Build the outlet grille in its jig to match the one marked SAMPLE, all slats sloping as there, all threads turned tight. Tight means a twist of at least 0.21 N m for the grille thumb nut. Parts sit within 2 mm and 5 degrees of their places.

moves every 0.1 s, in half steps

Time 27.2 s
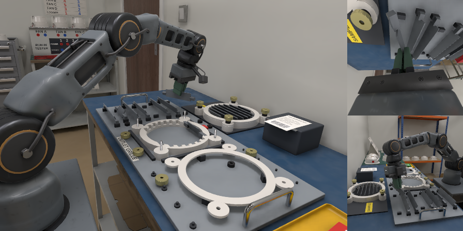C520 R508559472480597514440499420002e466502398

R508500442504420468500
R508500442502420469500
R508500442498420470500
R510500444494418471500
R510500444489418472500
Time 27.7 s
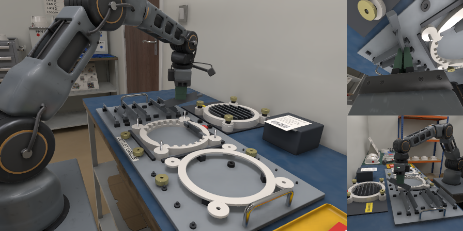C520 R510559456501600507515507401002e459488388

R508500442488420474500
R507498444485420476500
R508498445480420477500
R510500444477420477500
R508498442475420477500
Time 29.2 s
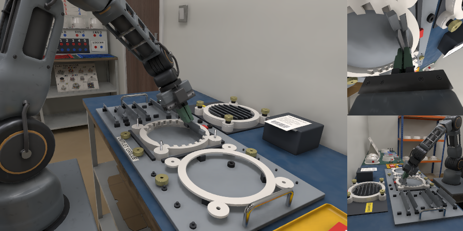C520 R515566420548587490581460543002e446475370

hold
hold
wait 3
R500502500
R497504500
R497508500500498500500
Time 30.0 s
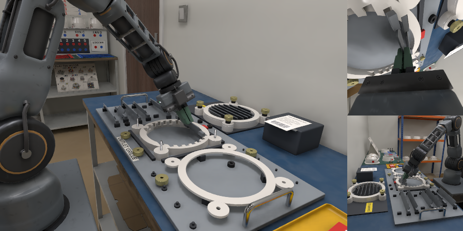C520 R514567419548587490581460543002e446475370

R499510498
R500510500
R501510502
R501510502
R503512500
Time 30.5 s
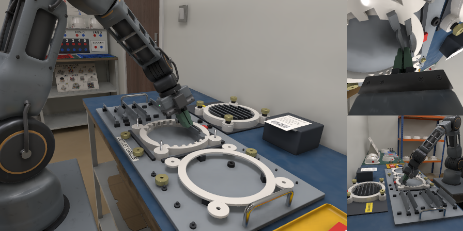C520 R515569420548587490581460544002e447476371

R500512500
R500510500
R500506500
hold
R500502500
hold
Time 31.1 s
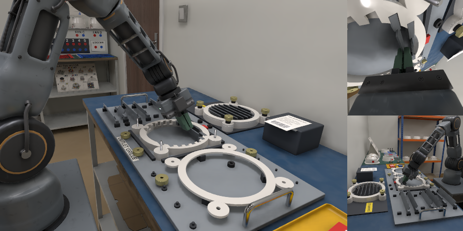C520 R515572419549587490581460544002e448477372

hold
R500502500500500500510
R500502500500500500508
hold
hold
hold
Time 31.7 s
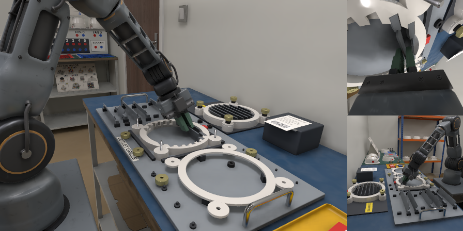C520 R515572419549587490581460544009e448477372

hold
R496490501
R489472502
R484458506501500502504
R486452512
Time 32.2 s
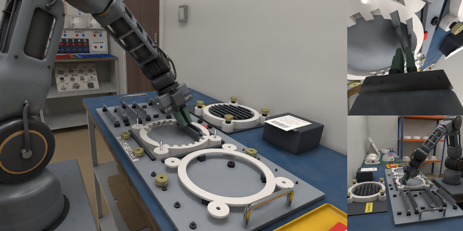C520 R512567420548587490581460544009e446475370

R481460536504498502500
R466480567510496505500
R452494594514494509500
R447502610516492510500
R442502616516492510500
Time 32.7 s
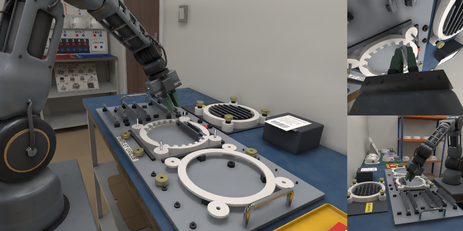C520 R503561440544590501581460543013e444476375

R441504618516492510500
R444504612518492508500
R447506604518492508500
R459512581514494507500
R477522549508496503500
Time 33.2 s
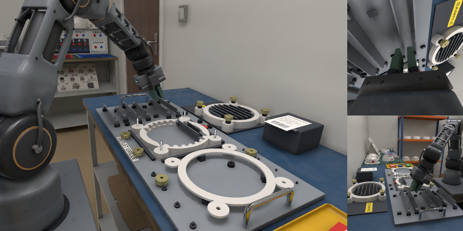C520 R489563468537592516581460543013e443483388

R490522522
R497514508
R498508501
hold
hold
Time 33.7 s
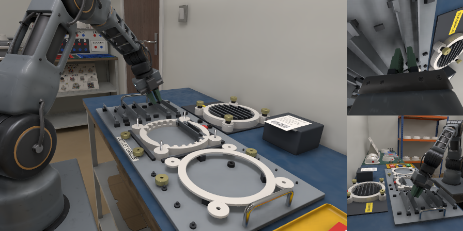C520 R487567471536592518581460543013e443484390

hold
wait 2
R505508503
R510516505501500502500
R511522504
R508522503500500500487
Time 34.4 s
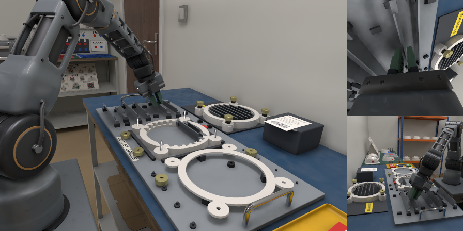C520 R489569472535592518581460543013e445486392

R505514503
hold
hold
hold
hold
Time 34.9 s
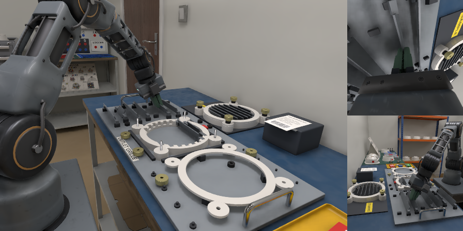C520 R490571473536592518581460543002e445487393

R500496500
R500478500
R500458497
R502448493
R507452483
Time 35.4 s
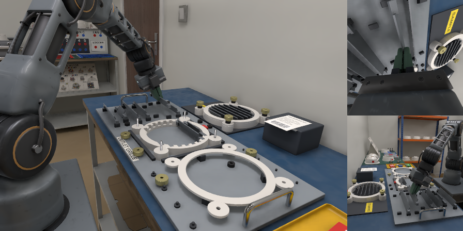C520 R490562471536592518581460543002e444484390

R520468453
R532484421
R540494399
R543498391
R545500387
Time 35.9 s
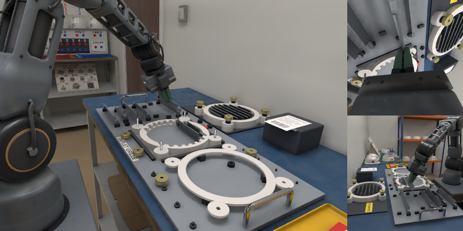C520 R499559447535592519581460543002e443476374

R545500384
R545500387
R543502394
R534512414
R524522439
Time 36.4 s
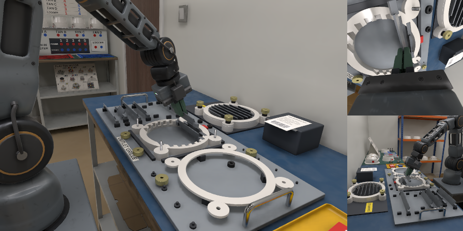C520 R509561420535592519581460543002e440472359

R513530470
R505532490
R500524500
R498512501
hold
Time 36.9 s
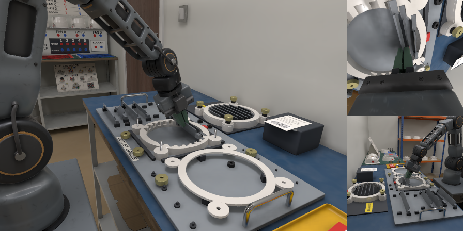C520 R510567417535592518581460543002e442472361

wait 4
R500502500
R499504498500498500500
R499508498
R500510500
R500510500
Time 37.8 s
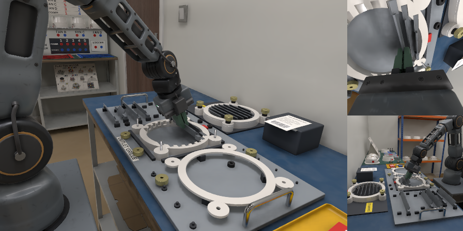C520 R510568417535592519581460544002e443473361

R500510500
R502512499
R502512499
R500510500
R500510500
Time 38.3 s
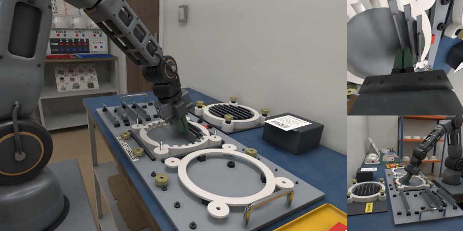C520 R510571417535592519581460544002e444473362

R500508500
hold
hold
R500502500500500500510
R500502500500500500508
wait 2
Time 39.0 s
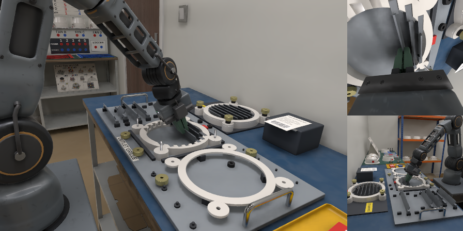C520 R510572417535592519581460544003e445473363

hold
hold
R497490500
R492474497
R489460496
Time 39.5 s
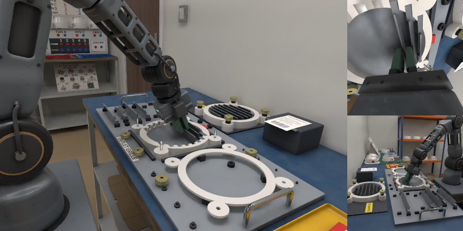C520 R509570417535592519581460544009e443473361

R493452501
R491458523500500500504
R486476554
R483492584
R479498603
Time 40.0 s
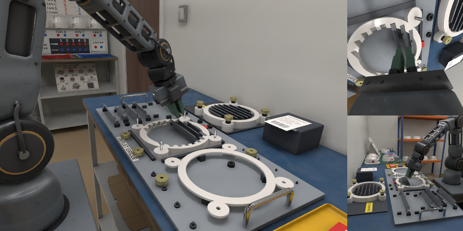C520 R506561428536592518581460544010e441473363

R475500612
R474502613
R474502613
R474502613
R474504607
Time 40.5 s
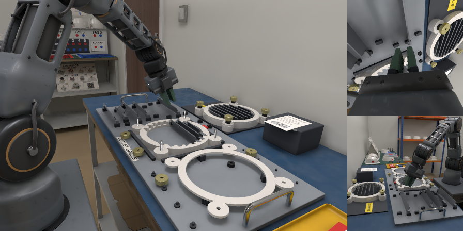C520 R500562459536592518581460544013e446480382

R478506599
R483510575
R490520543
R497520518
R500514506
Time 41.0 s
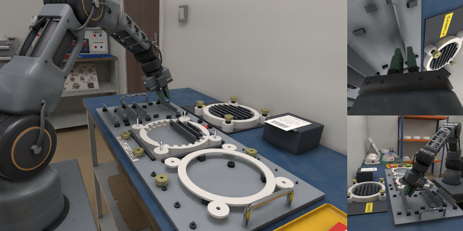C520 R496565476536592518581460544013e447488394

hold
hold
R502500499500502500500
hold
hold
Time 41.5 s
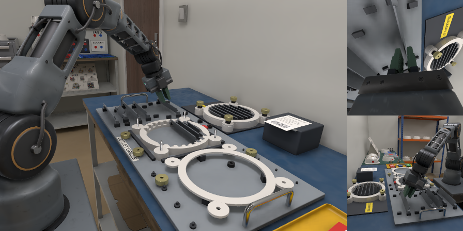C520 R496566476536592518581460543013e448488394

hold
R504512502
R508522503
R510524505
R510520505500502500487
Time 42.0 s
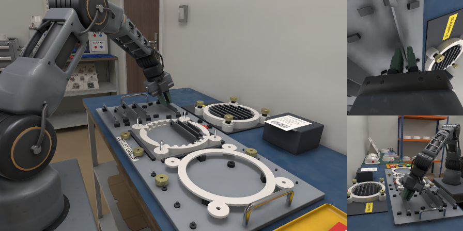C520 R497570477536592518581460543013e449490396

R505512503
hold
hold
R500500500
hold
R500496500
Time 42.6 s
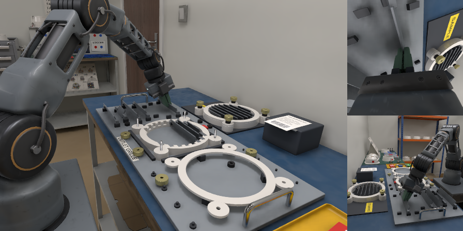C520 R498571477536592518581460542002e449491397

R500478500
R502456499
R501448492
R503452479
R508468442
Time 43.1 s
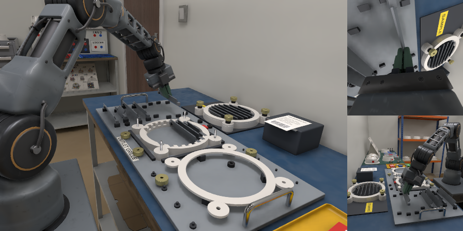C520 R498561475536592518581460542002e448487393

R513486409
R518494386500498500500
R518498378
R517500374
R519500375
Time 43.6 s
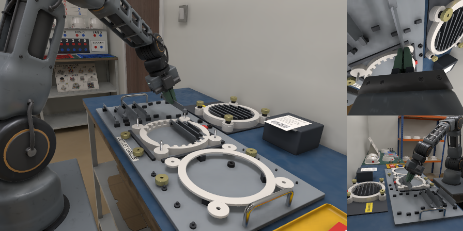C520 R502559445536591519581460543002e444475372

R517500376
R517502382
R514510403
R511520430
R507530462
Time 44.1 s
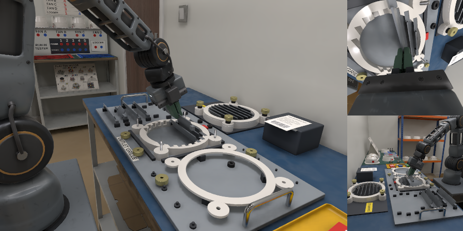C520 R506561417536592519581460543002e437471356

R502534487
R500526500
R501512502
hold
hold
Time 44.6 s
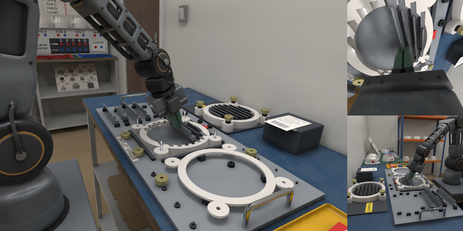C520 R506567415536592518581460543002e439471358

R500500500
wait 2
R500502500
R500504500500498500500
R500508500
R500510497
R500510497
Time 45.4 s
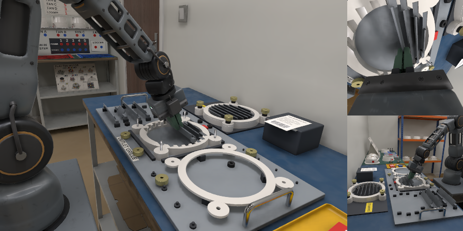C520 R506569415535592518580460544002e440472358

R500510500
R500512500
R500512500
R500510500
R500510500
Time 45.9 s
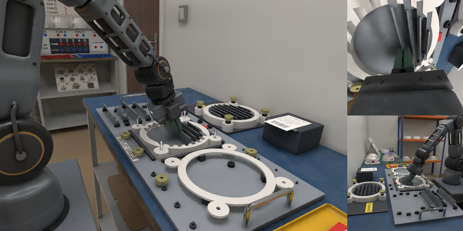C520 R506572415535592518581460544002e441472360

R500508500
hold
hold
R500502500500500500510
R500502500500500500508
hold
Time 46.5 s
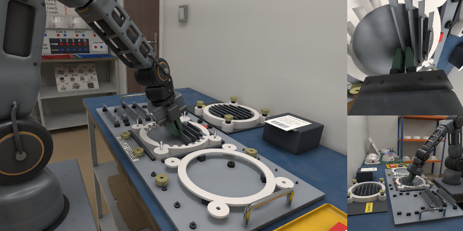C520 R506573415536592518580460544011e442472360

hold
R497490500
R492474497
R489460496
R489452499
